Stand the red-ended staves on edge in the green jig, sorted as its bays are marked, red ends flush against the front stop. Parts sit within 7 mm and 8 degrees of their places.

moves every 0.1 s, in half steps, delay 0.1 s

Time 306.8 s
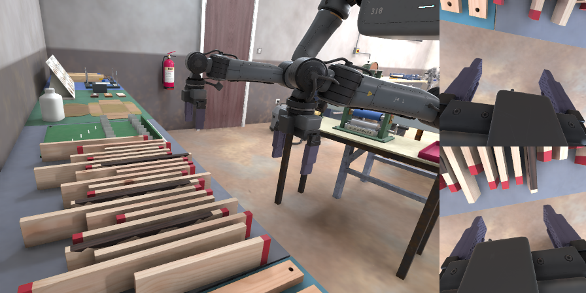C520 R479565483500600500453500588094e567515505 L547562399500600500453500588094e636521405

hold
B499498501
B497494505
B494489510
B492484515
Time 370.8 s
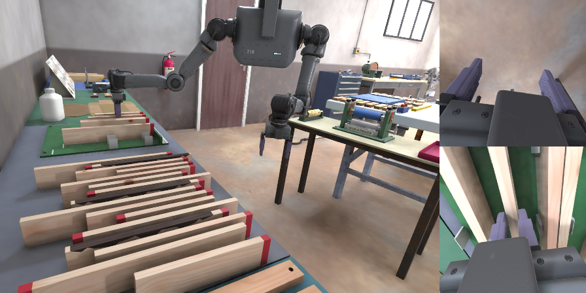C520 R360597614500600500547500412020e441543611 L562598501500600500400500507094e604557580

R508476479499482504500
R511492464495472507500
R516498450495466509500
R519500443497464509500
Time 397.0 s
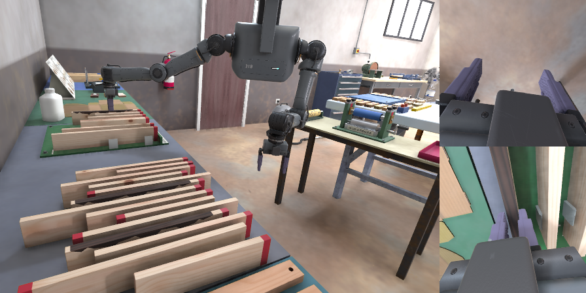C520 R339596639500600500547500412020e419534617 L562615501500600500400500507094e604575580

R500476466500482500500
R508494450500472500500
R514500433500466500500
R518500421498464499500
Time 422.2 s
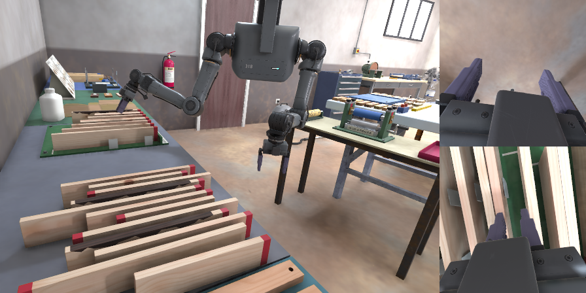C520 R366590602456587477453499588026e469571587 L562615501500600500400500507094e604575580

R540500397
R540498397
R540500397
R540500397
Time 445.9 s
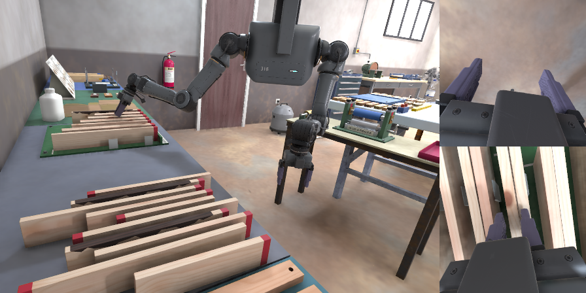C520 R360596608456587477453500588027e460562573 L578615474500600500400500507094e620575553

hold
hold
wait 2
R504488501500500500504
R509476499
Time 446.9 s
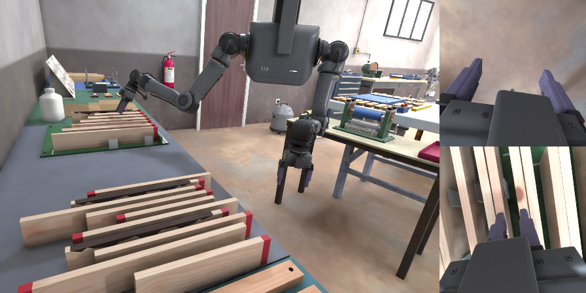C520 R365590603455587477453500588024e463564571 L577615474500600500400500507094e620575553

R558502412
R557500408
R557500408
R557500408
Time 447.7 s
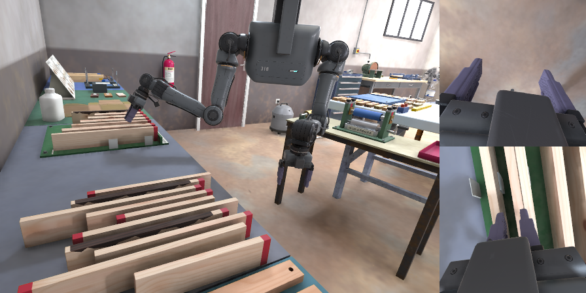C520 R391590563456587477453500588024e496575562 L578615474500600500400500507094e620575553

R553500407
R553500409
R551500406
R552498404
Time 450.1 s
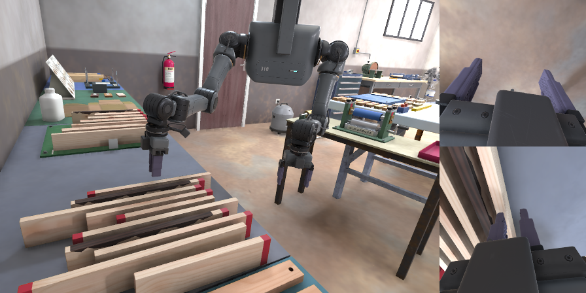C520 R454595437496600499454499589024e486550524 L578615474500600500400500507094e620575553

R501510485
hold
R497502501500500500500
hold
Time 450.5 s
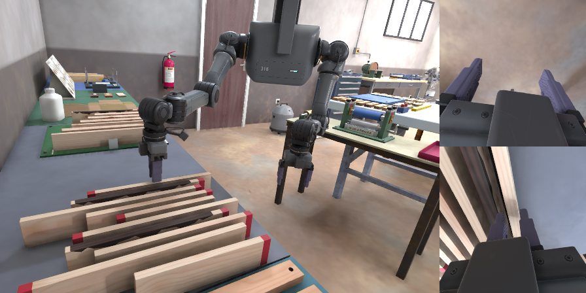C520 R455597434500600500454500589024e487542518 L578615474500600500400500507094e620575553

hold
hold
hold
R499500502
hold
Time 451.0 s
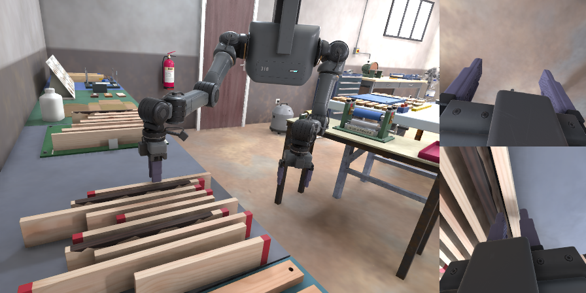C520 R454597434500600500454500589024e487542518 L578615474500600500400500507094e620575553

hold
hold
R500508500
R500516500
R502518501
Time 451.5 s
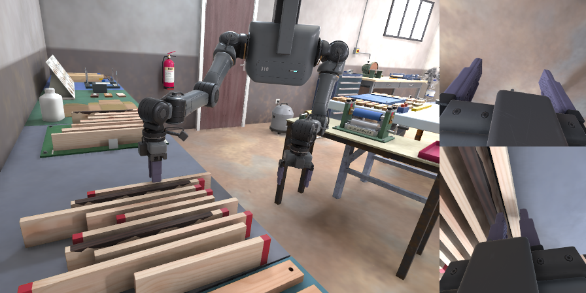C520 R454598434500600500454500589024e487542518 L578615474500600500400500507094e620575553

R500516500
hold
R500502500
hold
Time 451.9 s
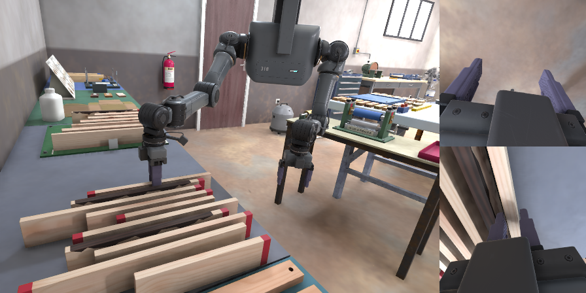C520 R454601434500600500454500589024e488542518 L578615474500600500400500507094e620575553

hold
R500500500500500500476
hold
hold
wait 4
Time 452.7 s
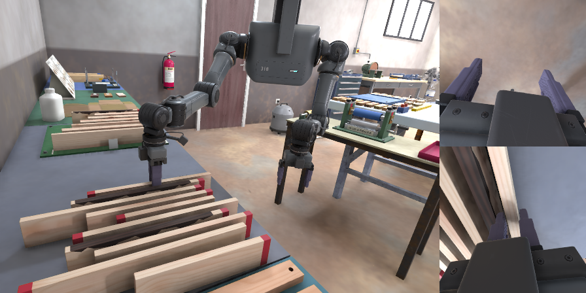C520 R454601434500600500454500589018e488542518 L578615474500600500400500507094e620575553

hold
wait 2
R489486494
R476468491
R462442493
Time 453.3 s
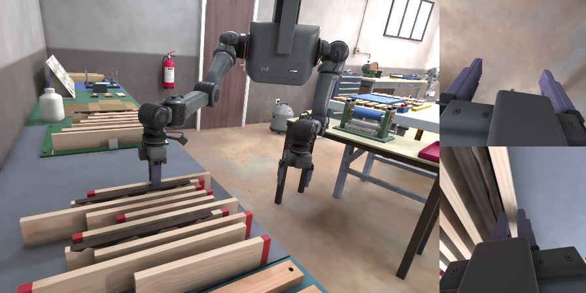C520 R454600434500600500454500589017e487541517 L578616474500600500400500507094e620575553

R456422503
R451414516500506500500
R445418527500512500500
R440438531500520500500
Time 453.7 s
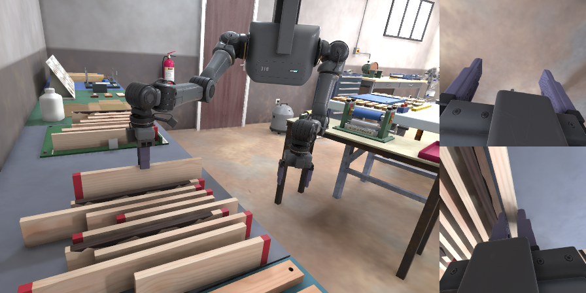C520 R444585435500600500455500589017e481537516 L578615474500600500400500507094e620575553

R436458534500528500500
R435480538500532500500
R437492539500534500500
R439500539500536500500
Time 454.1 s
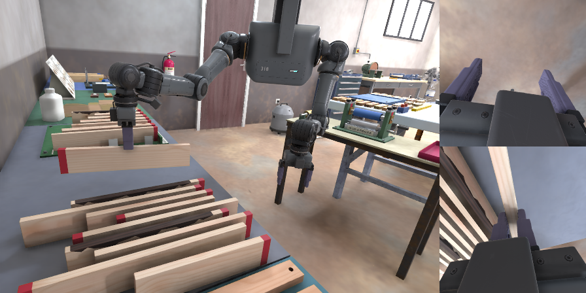C520 R430575442500600500473500596017e474536519 L578615474500600500400500507094e620575553

R437500539500536500500
R438498541502536501500
R442498541502536501500
R446500542500536500500
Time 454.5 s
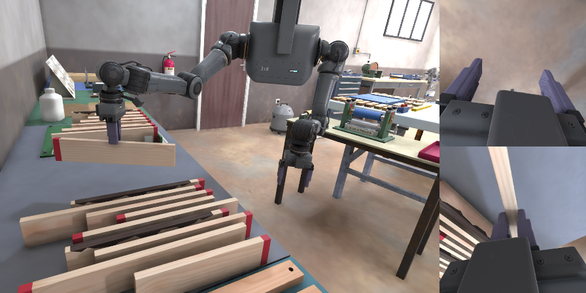C520 R417575451500600500501500600017e468535523 L578615474500600500400500507094e620575553

R446500544499536502500
R444498543499536502500
R444498543500534500500
R447498545500534500500
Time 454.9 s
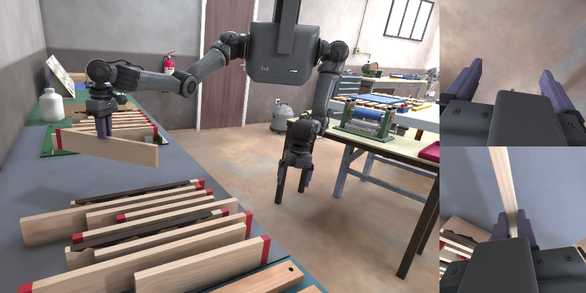C520 R405575461500600500529500596017e462534527 L578615474500600500400500507094e620575553

R453498547500536500500
R457500548500536500500
R457500548500536500500
R457500548502536501500
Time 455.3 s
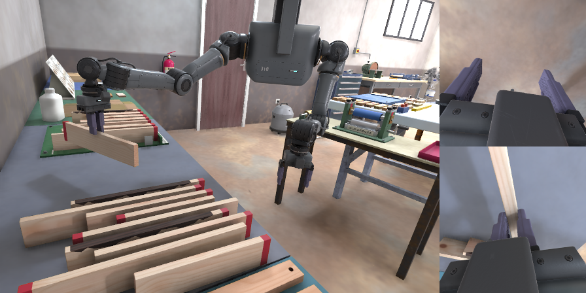C520 R394575471500600500554500584017e457533531 L578615474500600500400500507094e620575553

R458498551502536501500
R462498552500534500500
R464498553500534500500
R467498554500536500500
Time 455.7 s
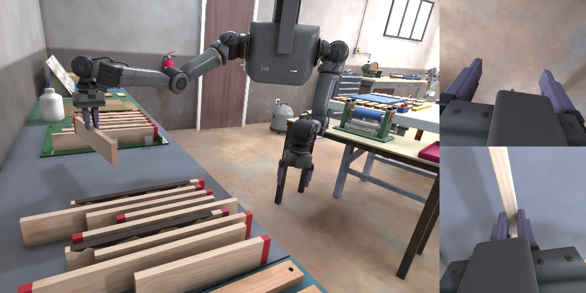C520 R385575482500600500575500566017e452533535 L578615474500600500400500507094e620575553

R467498556500536500500
R469500557500536500500
R469500555500536500500
R469498555502534501500
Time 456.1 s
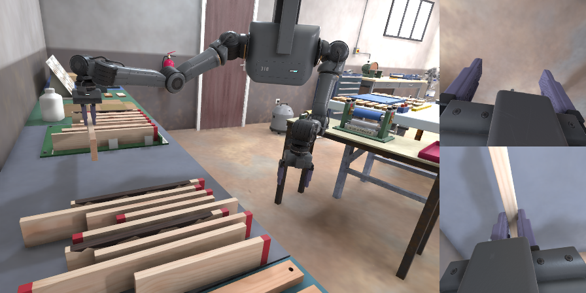C520 R378575495500600500590500543017e448533541 L578615474500600500400500507094e620575553

R467498556502534501500
R469498557500536500500
R470500557500536500500
R472500558500536500500
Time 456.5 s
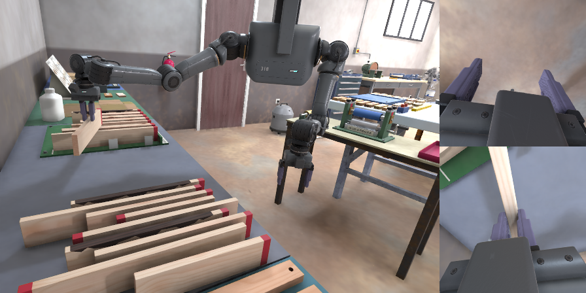C520 R371575507500600500599500517017e444532546 L578615474500600500400500507094e620575553

R476498559500536500500
R478498560502536501500
R476498559502536501500
R476500559500536500500
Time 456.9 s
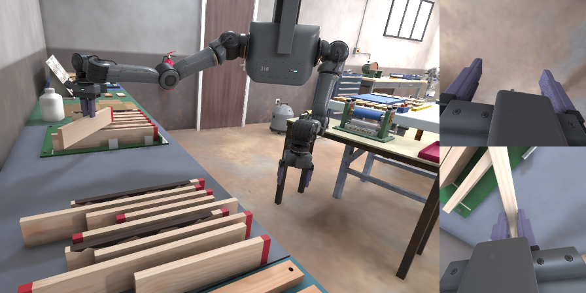C520 R365575520500600500599500489017e440530552 L578615474500600500400500507094e620575553

R475498561500534500500
R477498562500534500500
R480498561500536500500
R482500561500536500500
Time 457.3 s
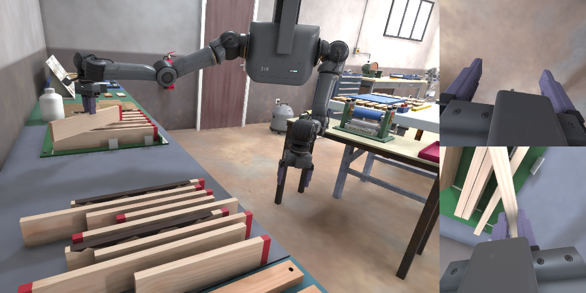C520 R360575534500600500593500463017e437528557 L578615474500600500400500507094e620575553

R481500563502536501500
R482498561502536501500
R481498563500536500500
R483502564500536500500
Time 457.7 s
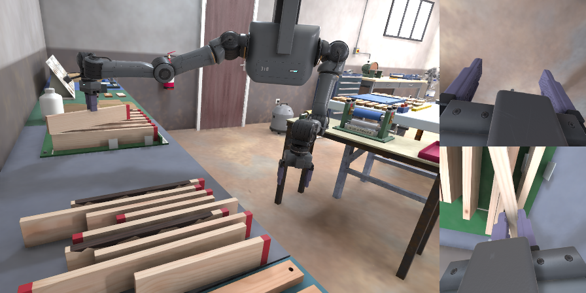C520 R356575547500600500579500438017e434525561 L578615474500600500400500507094e620575553

R485504563502534501500
R489506558502534501500
R492506552500532500500
R500506540500524500500
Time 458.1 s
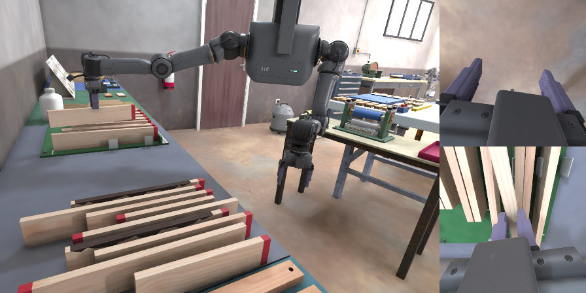C520 R353576561500600500559500419017e432521565 L578615474500600500400500507094e620575553

R507504528500516500500
R505502515500510500500
hold
R500498500
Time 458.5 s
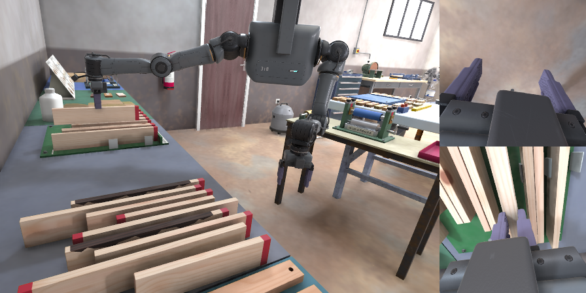C520 R354577568500600500547500412017e431520568 L578615474500600500400500507094e620575553

hold
hold
R511514504e507526509
R522528510499500502500e516558531
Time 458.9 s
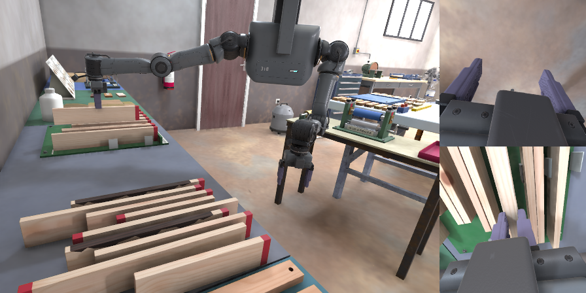C520 R354577568500600500547500412017e431520568 L578615474500600500400500507094e620575553

R531536515e524574551
R530536517499498502500e529572555
R533544521e543580558
R540556525497500501500e552584551
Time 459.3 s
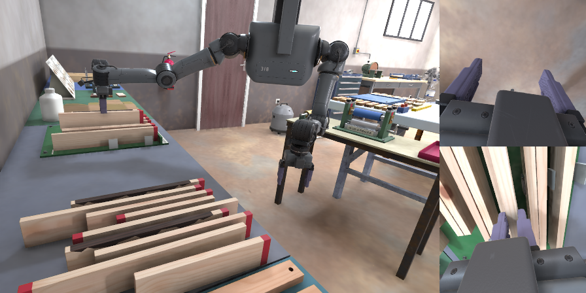C520 R359584571498600500547501412017e436535577 L578615474500600500400500507094e620575553

R542556524e549570535
R530540517e539548521
R516524510
R509516505
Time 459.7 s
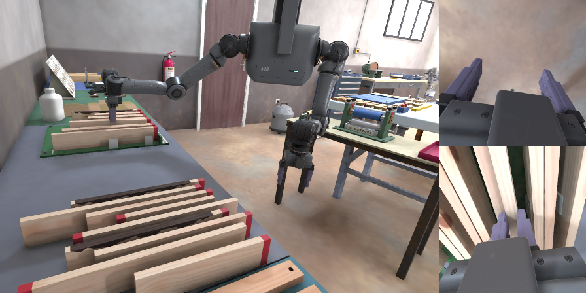C520 R367595576498600499547500412017e446550586 L578615474500600500400500507094e620575553

R506508502
hold
hold
hold
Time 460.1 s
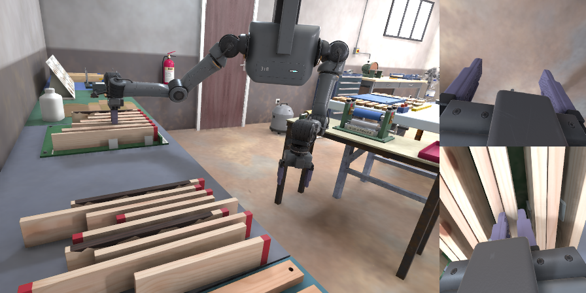C520 R369598576498600499547500412017e448552586 L578615474500600500400500507094e620575553

hold
hold
R498500499499500502500
R498498499
hold
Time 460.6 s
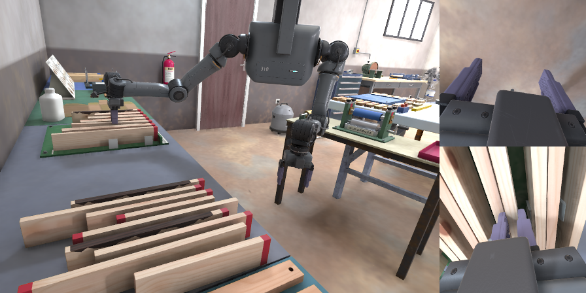C520 R369597576497600498547500412017e448552586 L578615474500600500400500507094e620575553

R500498500
hold
hold
R500500500500500500510
R500500500500500500503
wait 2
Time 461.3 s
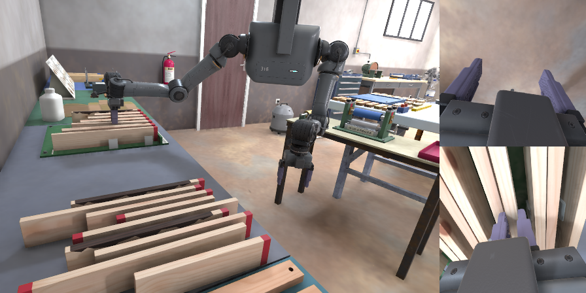C520 R369597576497600498547500412017e448552586 L578615474500600500400500507094e620575553

hold
hold
hold
hold
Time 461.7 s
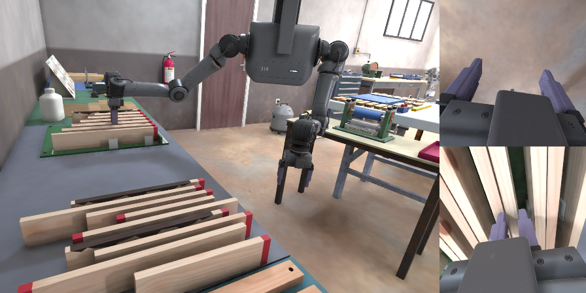C520 R369597576497600498547500412020e448552586 L578615474500600500400500507094e620575553

R484490490500500500506e495494485
R469478480500498500500e487486472
R468470465499490502500
R479474454498480506500
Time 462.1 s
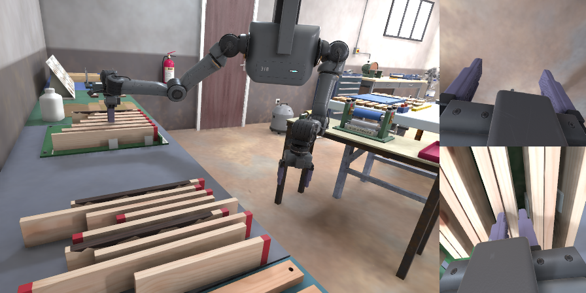C520 R365594573497600498549500413025e446550583 L578615474500600500400500507094e620575553

R501486445497470508500
R520496439498464510500
R530498436498464510500
R532498435498464510500
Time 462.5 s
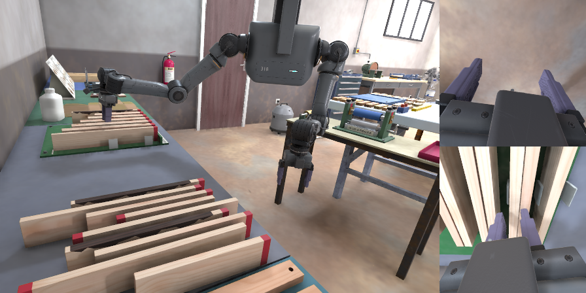C520 R366591561492600496568503426026e448552579 L578615474500600500400500507094e620575553

R536498437498464512500
R542498439500464513500
R545500442500464511500
R545498442500464511500
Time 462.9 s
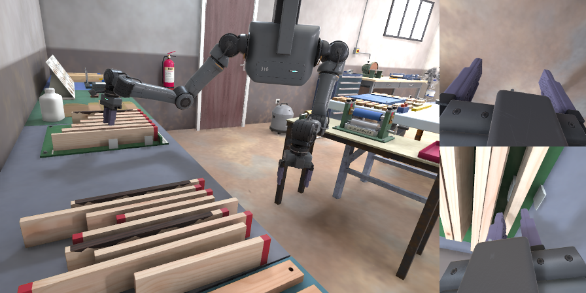C520 R374591547484598492585510448026e456559578 L578615474500600500400500507094e620575553

R545498442502464511500
R545498442502464513500
R543498441502464513500
R544498439504464512500
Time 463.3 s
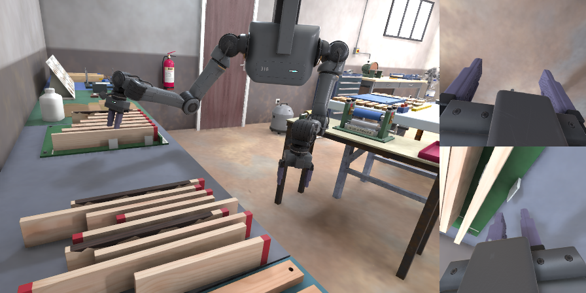C520 R384590534477597488594519473026e463565578 L578615474500600500400500507094e620575553

R542498439504464512500
R541498440503464514500
R542498439505466515500
R542500439507466515500
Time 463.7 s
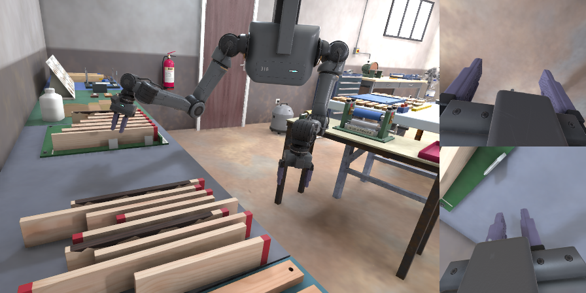C520 R393590520471594484596529500026e470568576 L578615474500600500400500507094e620575553

R539500440507466515500
R538500437507466515500
R538498437507466515500
R538498437507466515500
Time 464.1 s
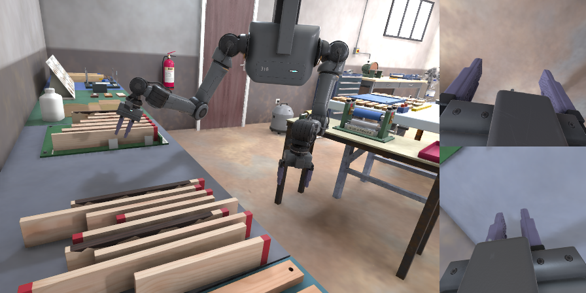C520 R402590507464592482588540527026e474570575 L578615474500600500400500507094e620575553

R535500438509466516500
R536500437510466514500
R536498437510468512500
R534496436514468509500
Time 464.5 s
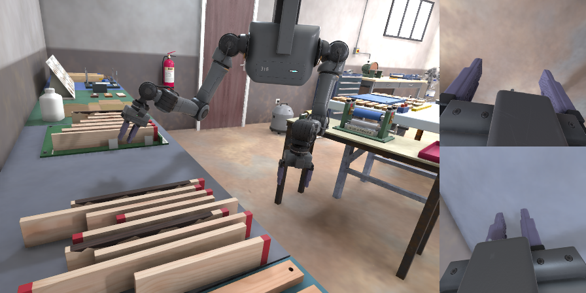C520 R410589493459589478573546551026e475571572 L578615474500600500400500507094e620575553

R534498436514468507500
R534498436514468507500
R534500436514468507500
R532498435514466507500
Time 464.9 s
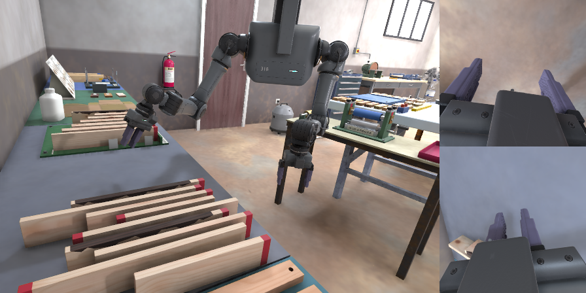C520 R418589478459588478554543572026e473568567 L578615474500600500400500507094e620575553

R532498435514466509500
R534500436514468509500
R534500436514468507500
R535500434514468507500
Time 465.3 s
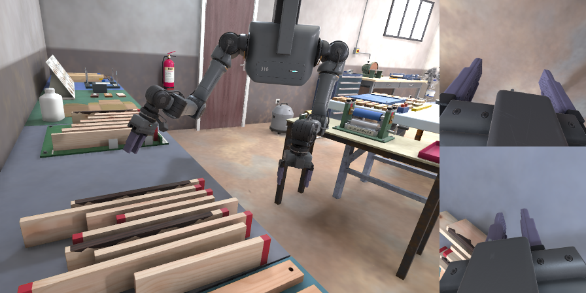C520 R425589464458588478532537587026e472565558 L578615474500600500400500507094e620575553

R535500434514466507500
R532500435516466508500
R532500435516468508500
R534502436514468507500
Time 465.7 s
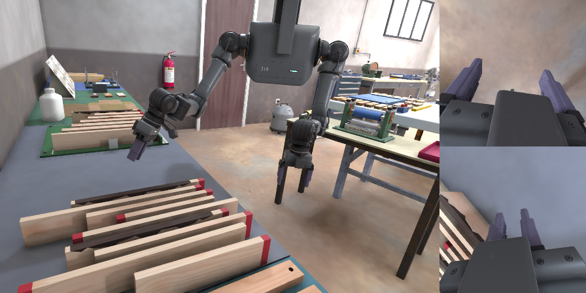C520 R433589450458588478506526596026e474561547 L578615474500600500400500507094e620575553

R535502434514468507500
R535502434514468507500
R532504435514466507500
R532512437514466507500
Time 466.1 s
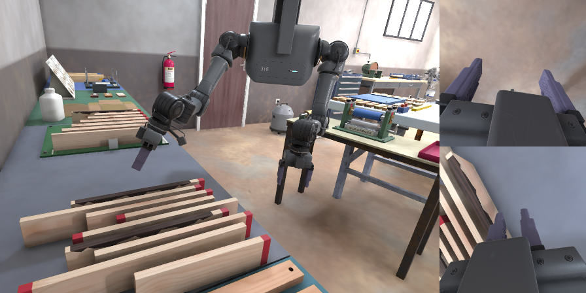C520 R440590435458588478481515597026e477556536 L578615474500600500400500507094e620575553

R530520441514468507500
R528524446512470507500
R521522461511476506500
R513514477508484503500
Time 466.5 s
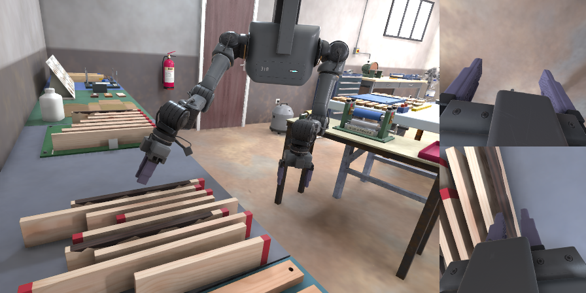C520 R446594422458588478458503591026e482548525 L578615474500600500400500507094e620575553

R505506491504492501500
hold
hold
hold
R498508499
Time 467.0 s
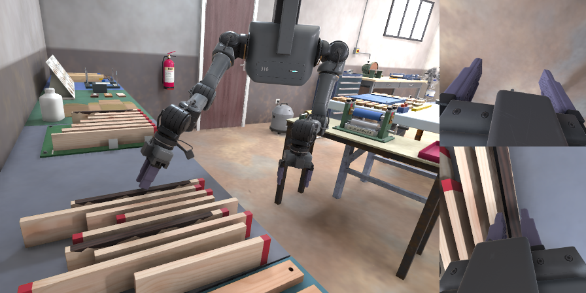C520 R448595421458588478453500588026e484546522 L578615474500600500400500507094e620575553

R498516499
R501516498
R501514498
R500508500
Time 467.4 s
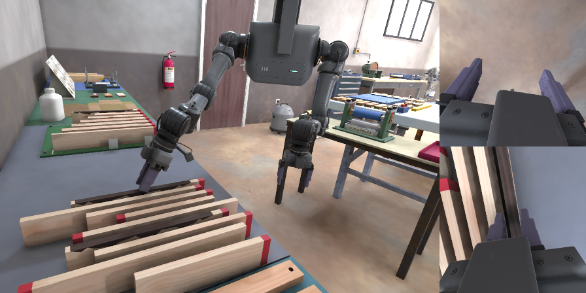C520 R447598420459588478453500588026e484545521 L578615474500600500400500507094e620575553

hold
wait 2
R500500500500500500474
hold
hold
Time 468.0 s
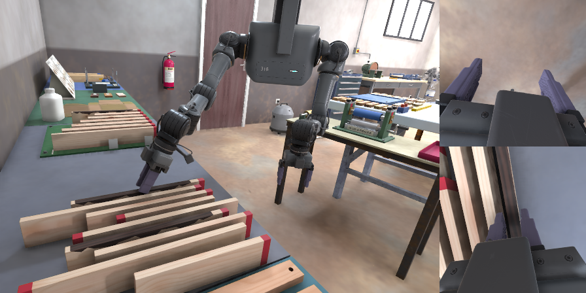C520 R447599420459588478453500588026e484546521 L578615474500600500400500507094e620575553

hold
hold
hold
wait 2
R498486499
